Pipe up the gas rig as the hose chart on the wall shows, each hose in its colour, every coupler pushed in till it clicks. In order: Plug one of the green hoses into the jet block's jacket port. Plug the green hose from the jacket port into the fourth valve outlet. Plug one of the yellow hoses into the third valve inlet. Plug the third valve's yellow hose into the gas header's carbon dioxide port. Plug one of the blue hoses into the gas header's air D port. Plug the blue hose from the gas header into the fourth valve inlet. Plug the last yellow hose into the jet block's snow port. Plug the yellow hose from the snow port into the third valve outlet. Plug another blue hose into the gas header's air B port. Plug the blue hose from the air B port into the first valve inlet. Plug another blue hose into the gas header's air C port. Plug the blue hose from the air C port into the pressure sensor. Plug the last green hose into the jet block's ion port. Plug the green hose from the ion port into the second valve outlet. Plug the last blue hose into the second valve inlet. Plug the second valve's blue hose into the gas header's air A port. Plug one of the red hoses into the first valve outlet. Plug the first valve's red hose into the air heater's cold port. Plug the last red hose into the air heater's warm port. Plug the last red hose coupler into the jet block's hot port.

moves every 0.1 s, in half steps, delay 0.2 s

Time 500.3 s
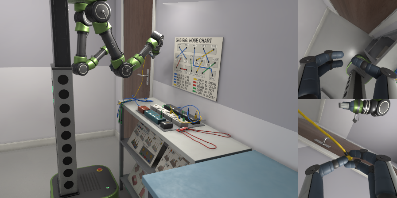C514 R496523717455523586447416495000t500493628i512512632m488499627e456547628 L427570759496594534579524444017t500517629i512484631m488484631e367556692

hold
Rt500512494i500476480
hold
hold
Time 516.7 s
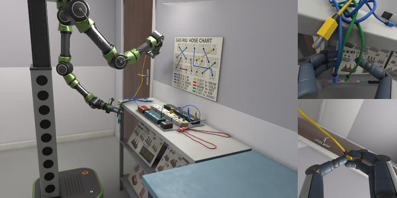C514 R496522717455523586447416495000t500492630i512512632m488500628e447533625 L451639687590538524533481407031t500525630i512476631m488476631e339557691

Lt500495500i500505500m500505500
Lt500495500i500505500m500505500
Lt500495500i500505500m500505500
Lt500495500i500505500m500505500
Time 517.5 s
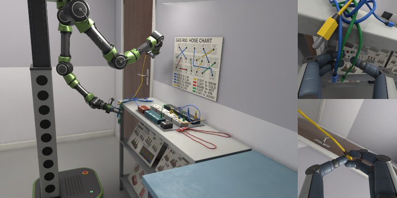C514 R496522717455523586447416495000t500492630i512512632m488500628e447533625 L451639687590538524533481407010t500514630i512487631m488487631e339557691

Lt500495500i500506500m500505500
Lt500495500i500506500m500505500
Lt500495500i500506500m500505500
Lt500495500i500506500m500505500
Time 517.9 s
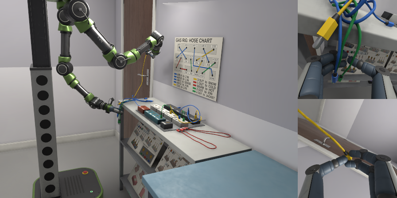C514 R496522717455523586447416495000t500492630i512512632m488500628e447533625 L451639687590538524533481407000t500508630i512493631m488493631e339557691

Lt500499499i500501499m500501499
Lt500496498i500503498m500503498
Lt500494496i500505497m500505497
Lt500492495i500507496m500507497
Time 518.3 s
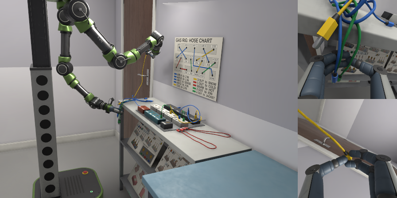C514 R496522717455523586447416495000t500492630i512512632m488500628e447533625 L451639687590538524533481407000t500505630i512496632m488496631e339557691

Lm500506497
hold
hold
hold
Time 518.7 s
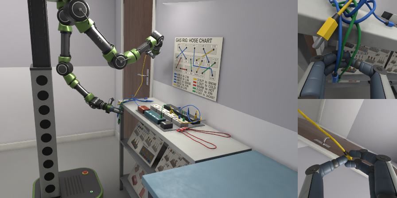C514 R496522717455523586447416495000t500492630i512512632m488500628e447533625 L451639687590538524533481407000t500504629i512498631m488497630e339557691

hold
hold
hold
hold
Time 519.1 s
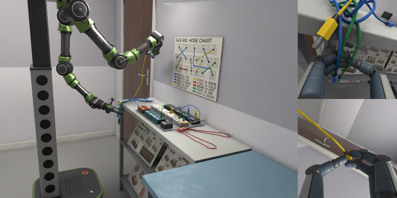C514 R496522717455523586447416495000t500492630i512512632m488500628e447533625 L451639687590538524533481407000t500504629i512498631m488497630e339557691

hold
hold
hold
hold
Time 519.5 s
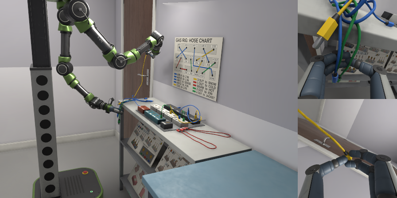C514 R496522717455523586447416495000t500492630i512512632m488500628e447533625 L451639687590538524533481407000t500504629i512498631m488497630e339557691

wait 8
L492498498
L487498495
L480498494
L479498494
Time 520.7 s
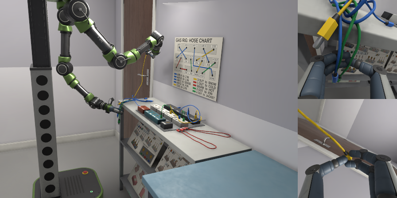C514 R496523717455523586447416495000t500492630i512512632m488500628e447533625 L451639686590538524533481407000t500504629i512498631m488497630e339557691

L480498494
L482500495
L487500495
hold
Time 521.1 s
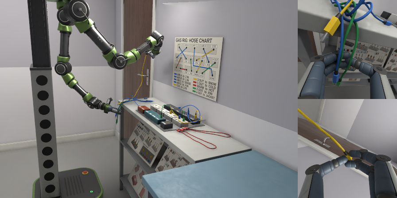C514 R496522717455523586447416495000t500492630i512512632m488500628e447533625 L448639686590538524533481408000t500504629i512498631m488497630e336556692

hold
hold
hold
hold
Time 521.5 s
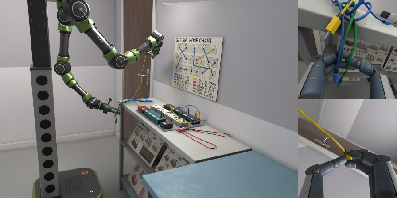C514 R496523717455523586447416495000t500492630i512512632m488500628e447533625 L447639685590538524533481407000t500504629i512498631m488497630e335556692

hold
hold
hold
hold
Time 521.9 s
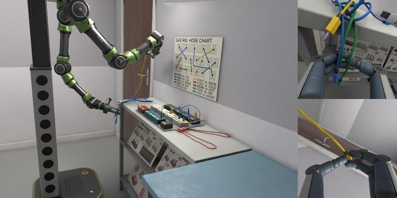C514 R496522717455523586447416495000t500492630i512512632m488500628e447533625 L447639685590538524533481407000t500504629i512498631m488497630e335556692

hold
hold
hold
hold
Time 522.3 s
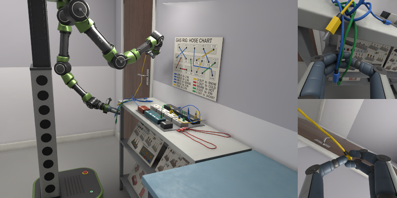C514 R496522717455523586447416495000t500492630i512512632m488500628e447533625 L447639685590538524533481407000t500504629i512498631m488497630e335556692

L498486499
L498472499
L498456499
L500444500499502502500
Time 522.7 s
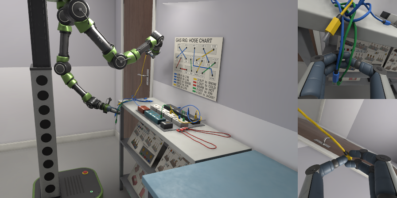C514 R496523717455523586447416495000t500492630i512512632m488500628e447533625 L447639685590538524533481407000t500504629i512498631m488497630e335556692

L500436500
L500432500
L500432500502500501500
L499432502501500503500
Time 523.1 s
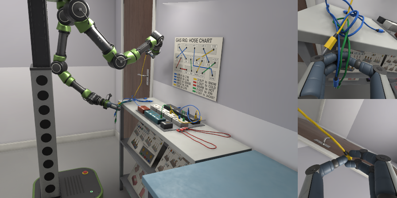C514 R496522717455523586447416495000t500492630i512512632m488500628e447533625 L447630685589539523532480407000t500504629i512498631m488497630e328555692

L499432502
L499434502
L500444500500502500500
L500456500
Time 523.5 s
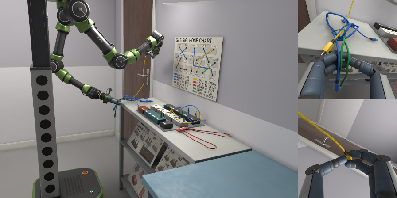C514 R496523717455523586447416495000t500492630i512512632m488500628e447533625 L447619686589540523532481407000t500504629i512498631m488497630e320553692

L498474499
L499486497500500500500
hold
hold
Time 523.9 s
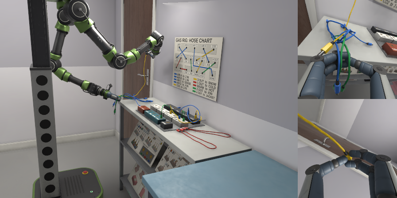C514 R496522717455523586447416495000t500492630i512512632m488500628e447533625 L447612686589540522531481407000t500504629i512498631m488497630e316551692

hold
hold
hold
hold
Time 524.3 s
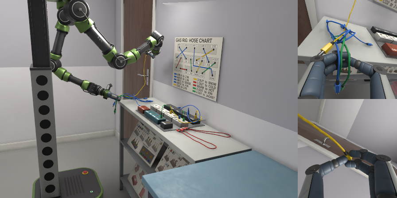C514 R496522717455523586447416495000t500492630i512512632m488500628e447533625 L447612686589540522532481407000t500504629i512498631m488497630e316551692

hold
hold
hold
hold
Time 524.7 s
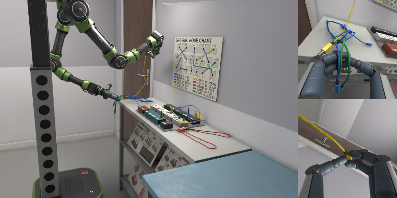C514 R496522717455523586447416495000t500492630i512512632m488500628e447533625 L447612686589540522532481407000t500504629i512498631m488497630e316551692

hold
hold
hold
hold
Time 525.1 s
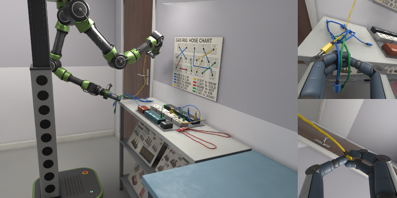C514 R496522717455523586447416495000t500492630i512512632m488500628e447533625 L447612686589540522532481407000t500504629i512498631m488497630e316551692

hold
hold
hold
hold
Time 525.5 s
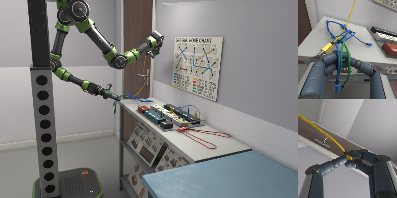C514 R496523717455523586447416495000t500492630i512512632m488500628e447533625 L447612686589540522532481407000t500504629i512498631m488497630e316551692

hold
hold
hold
hold
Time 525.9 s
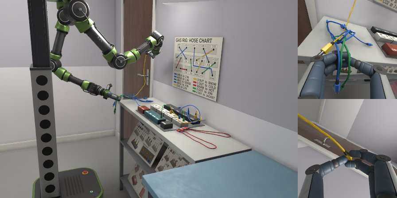C514 R496523717455523586447416495000t500492630i512512632m488500628e447533625 L447612686589540522532481407000t500504629i512498631m488497630e316551692

hold
R501480498502504501500
R503460499505506503500
R507434499509512505500
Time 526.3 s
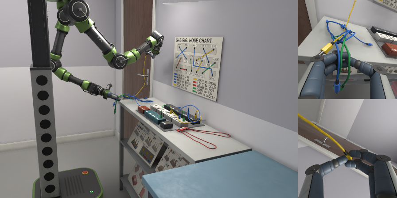C514 R496522717455523586447416495000t500492630i512512632m488500628e447533625 L447612686589540522532481407000t500504629i512498631m488497630e316551692

R509418500511514505500
R509408500512516506500
R511404501514516507500
R512406499516516508500
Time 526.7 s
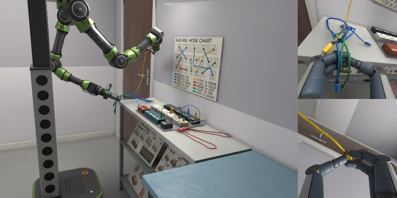C514 R498510717461518590449414494000t500492630i512512632m488500628e449532626 L447612686589540522532481407000t500504629i512498631m488497630e316551692

R513404500516516508500
R512404499516514508500
R511404501516514508500
R511404501515514510500
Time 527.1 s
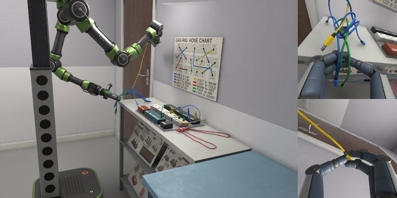C514 R500497718468509594452413492000t500492630i512512632m488500628e451530627 L447612686589540522532481407000t500504629i512498631m488497630e316551692

R513404500517514511500
R513404500517514511500
R513404500518514509500
R513404502518512509500
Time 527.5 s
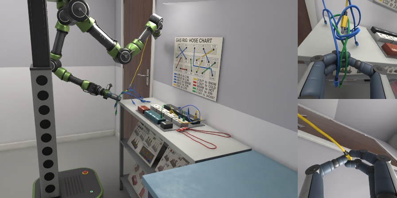C514 R502481718475499597456411488000t500492630i512512632m488500628e455525628 L447612686589540522532481407000t500504629i512498631m488497630e316551692

R511404501518512509500
R511406501519512512500
R511404501519512512500
R513406502520510513500
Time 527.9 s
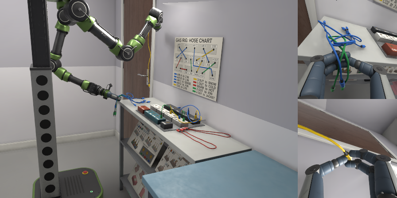C514 R505465719483489598460410482000t500492630i512512632m488500628e458521630 L447612686589540522532481407000t500504629i512498631m488497630e316551692

R511410501520510510500
R507436499514506507500
hold
R499486497
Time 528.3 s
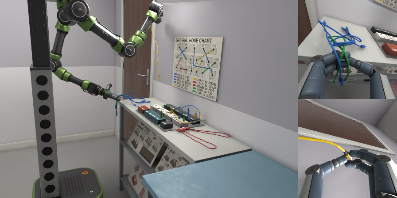C514 R508450719490477597464410475000t500492630i512512632m488500628e462515632 L447612686589540522532481407000t500504629i512498631m488497630e316551692

hold
hold
hold
hold
